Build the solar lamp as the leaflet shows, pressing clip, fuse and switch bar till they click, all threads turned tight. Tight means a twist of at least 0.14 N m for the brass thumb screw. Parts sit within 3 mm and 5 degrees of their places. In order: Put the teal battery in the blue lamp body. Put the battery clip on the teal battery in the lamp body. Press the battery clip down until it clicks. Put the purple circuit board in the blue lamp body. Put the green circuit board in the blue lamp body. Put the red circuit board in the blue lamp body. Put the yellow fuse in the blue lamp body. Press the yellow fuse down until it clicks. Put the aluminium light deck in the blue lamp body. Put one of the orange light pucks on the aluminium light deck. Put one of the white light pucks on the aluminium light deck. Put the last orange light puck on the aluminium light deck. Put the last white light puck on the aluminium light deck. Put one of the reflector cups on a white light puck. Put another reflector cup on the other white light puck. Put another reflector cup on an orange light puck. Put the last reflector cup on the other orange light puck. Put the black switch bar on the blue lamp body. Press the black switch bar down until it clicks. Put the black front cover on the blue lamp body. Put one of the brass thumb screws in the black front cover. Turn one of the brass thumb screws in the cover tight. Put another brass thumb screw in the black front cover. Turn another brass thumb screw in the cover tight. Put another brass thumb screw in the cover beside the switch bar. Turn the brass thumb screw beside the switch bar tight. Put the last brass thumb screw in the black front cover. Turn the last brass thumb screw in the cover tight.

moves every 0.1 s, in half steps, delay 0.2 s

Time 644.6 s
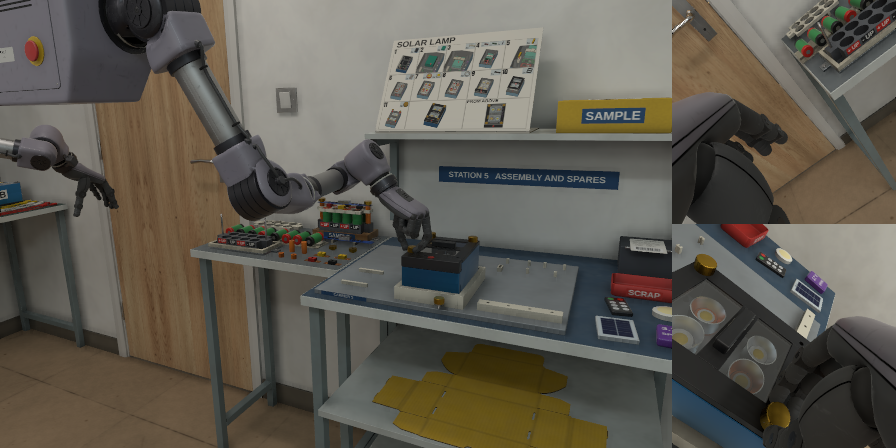C514 R542582526500600501577501437014t514533624i522564625m505561625r488542556l472540551e467538485 L330569604500600500451500413096t515512623i526395624m505394625r484394622l460398603e254500536

R502498501498522499500t501500500i500501500m500501500
R498500499498464499500t500499500i500502500
R500500500500418500500t500498500i500504500m500502499
R499502497500394500500t500497500i500503500m500502499
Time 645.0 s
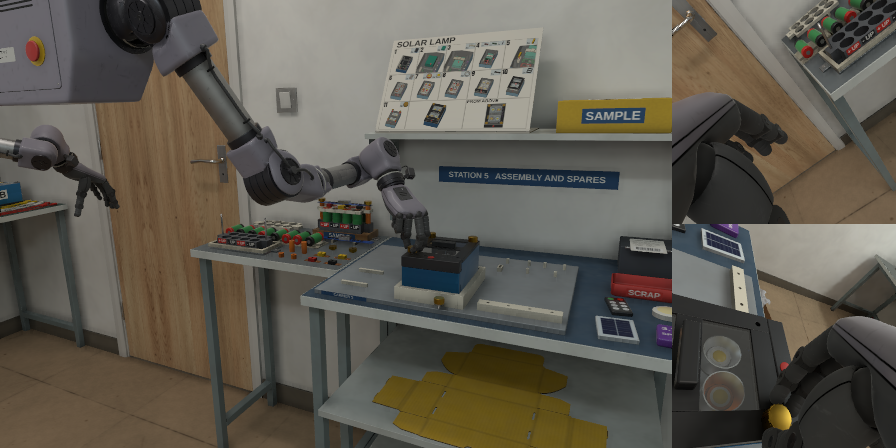C514 R543582527500600500550500413018t514531624i522565625m505563626r488542556l472540551e469537491 L330569604500600500451500413096t515512623i526395624m505394625r484394622l460398603e254500536

R499500497500390500500t500498500i500501500m500502499
R498500499500390500500t500498500i500499500m500502500r500500501l500500501
R500498500500398500500t501498500m500502500r500499505l500499504
R500498500502434501500t501497500r500498506
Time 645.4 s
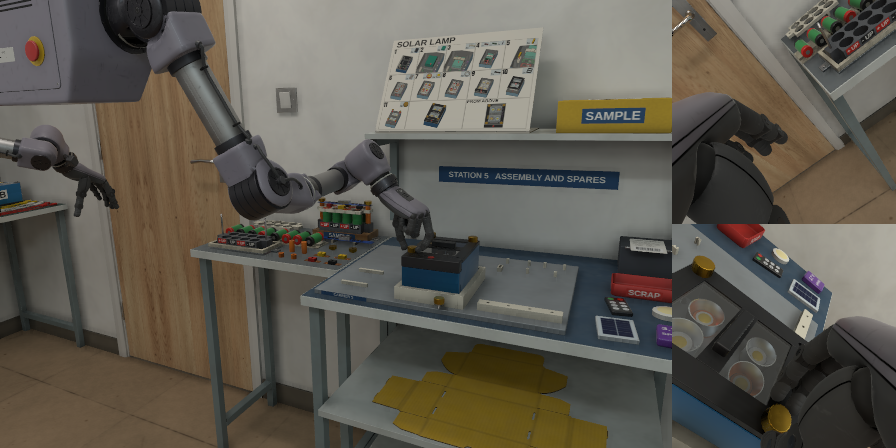C514 R542582527500600500595500469023t514529624i522568625m505566625r488542556l472540551e466538469 L330569604500600500451500413096t515512623i526395624m505394625r484394622l460398603e254499536

R500500500502474501500r500498506l500499505
R499502502502496501500i500500501r500500505l500499504
Ri500501501l500499504
R501500498502494501500r500501503
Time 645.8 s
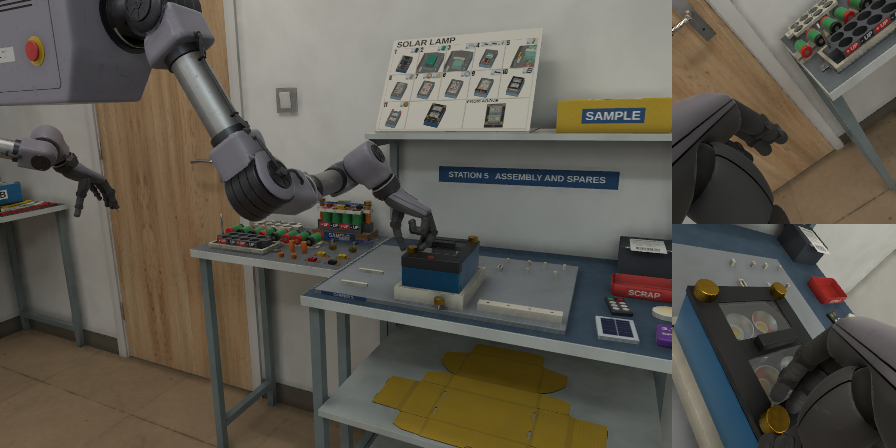C514 R542582527500600499600500508026t515526624i522567625m505567625r489539563l473539556e468535459 L330569604500600500451500413096t515512623i526395624m505394625r484394622l460398603e254500536

R501500498500458500500
R501500498500416500500r500500501
R502500496500394500500
R501498498502390501500
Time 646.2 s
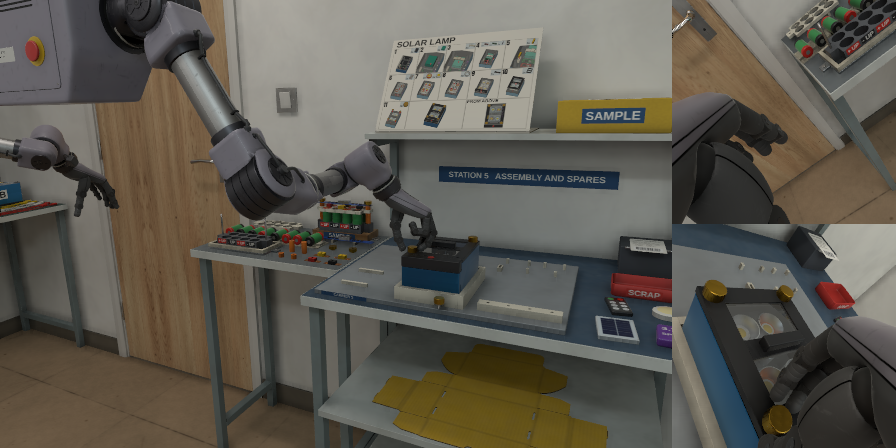C514 R542582527500600499596500527027t515526624i522568626m505567625r489540566l473538559e471530451 L330569604500600500451500413096t515512623i526395624m505394625r484394622l460398603e254500536

R500498500502400501500
R500498500502408501500
R501500498502410501500
R504498497502410501500
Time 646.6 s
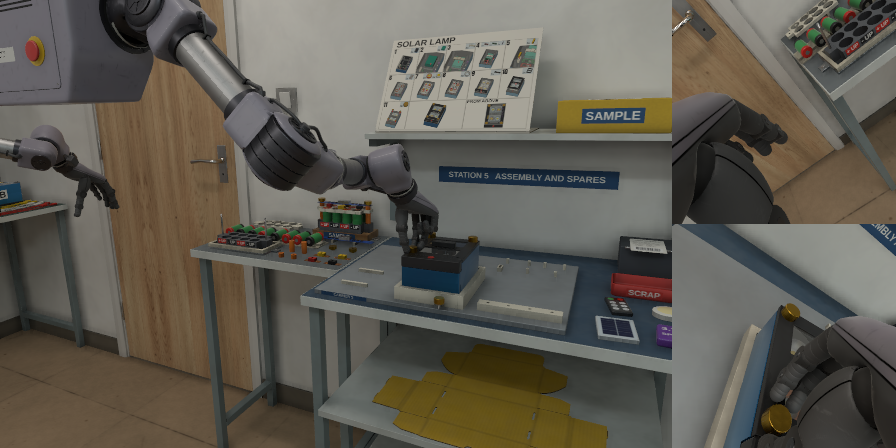C514 R542582526500600499554501584027t515526624i522568626m505567625r489540566l473538559e484514442 L330569604500600500451500413096t515512623i526395624m505394625r484394622l460398603e254499536

R504498500502410501500
R502498501499402502500
R501498503499394502500
R500498504501388503500
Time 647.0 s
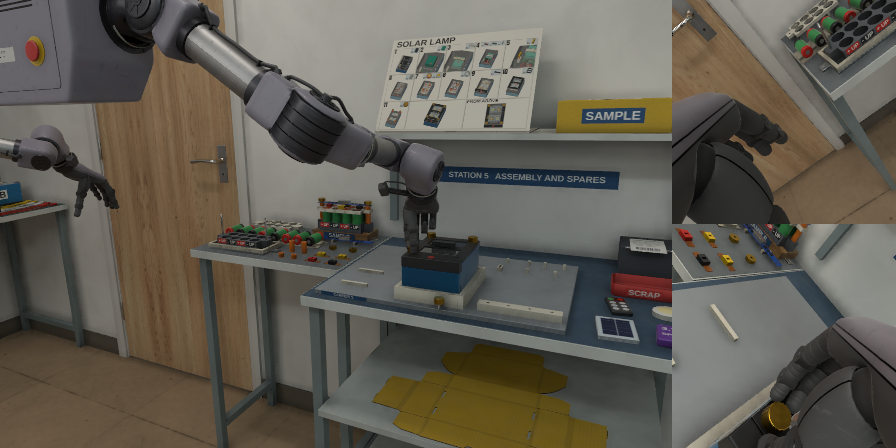C514 R543582526501600499493501600027t515526624i522568626m505567625r489540566l473538559e492511450 L330569604500600500451500413096t515512623i526395624m505394625r484394622l460398603e254500536

R501498503501390503500t500501501i500498500m500499501
R499500502499390502500t500504501i499494500m500496501
R496498503497396501500t500504500
R496496505496432503500t500506500i500499500m500494500
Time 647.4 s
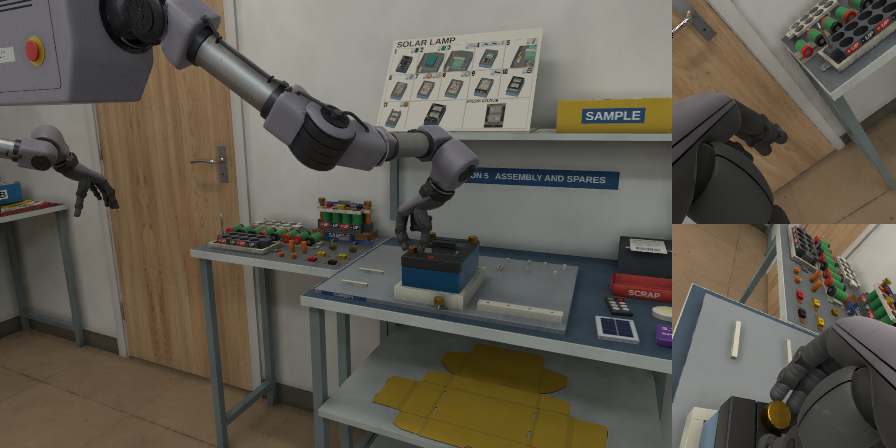C514 R544582526501600501425500567026t515526624i522567626m505567625r489540566l473538559e496515479 L330569604500600500451500413096t515512623i526395624m505394625r484394622l460398603e254500536

R496498503496478503500t500506499m500494499
R500500496497538501500t500505500m500494500
R500500496498582499500t500500499m500497500
R496500494500606500500t501506498i500494498m500497498r500500499
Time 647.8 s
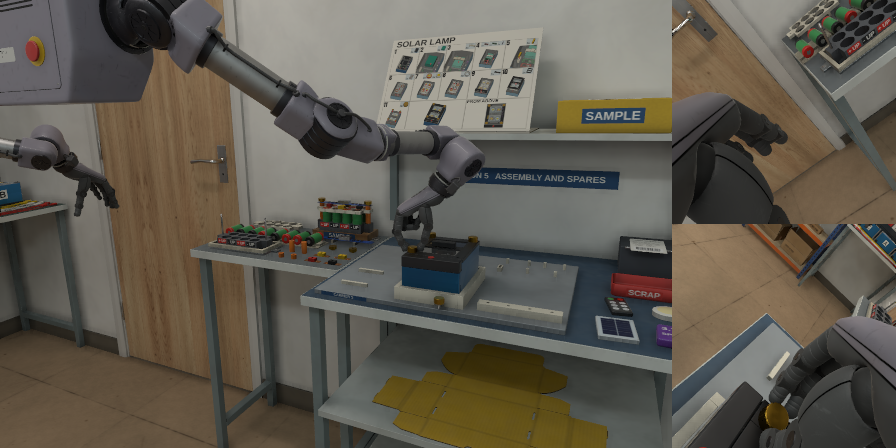C514 R543582527500600500407500536017t515531625i522566626m505561626r489540566l473538559e496514488 L330569604500600500451500413096t515512623i526395624m505394625r484394622l460398603e254500536

R495500497500610500500t502512496i499491498m500493496r500500497l500500497
R496500498502612501500t502517495i499489497m500490495
R496500500504610502500r500500497
R496500500504606502500r500500497l500500498
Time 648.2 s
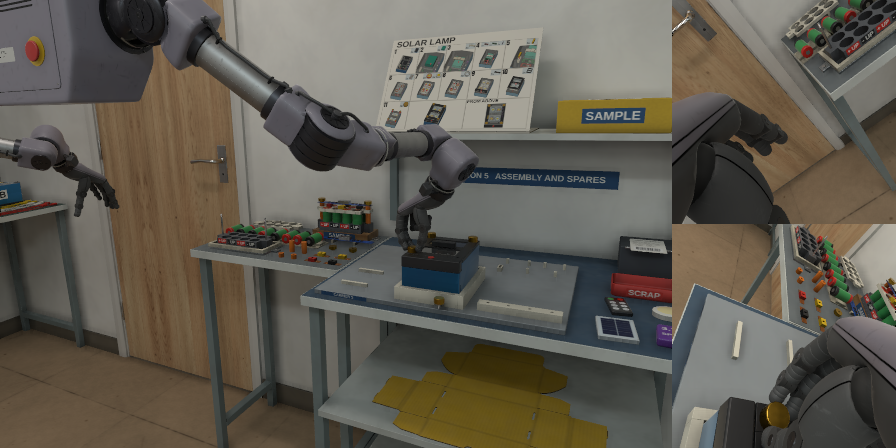C514 R543582526501600498454502589014t514533624i522564625m505561626r489540564l473538558e493514458 L330569604500600500451500413096t515512623i526395624m505394625r484394622l460398603e254499536

R495500502502596501500l500500498
R495500502503590499500t503515495r500500497l500500498
R494498504503590499500
R496498505503592499500i499492498r500501497l500501498
